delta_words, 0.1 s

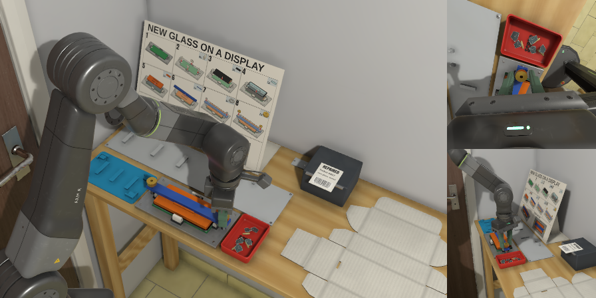R 23 998 808, 0 100 0, -13 0 -99, 32. Camera 1051, 2 69 72, 100 -2 0

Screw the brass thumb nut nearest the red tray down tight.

R right 0 ccw 28
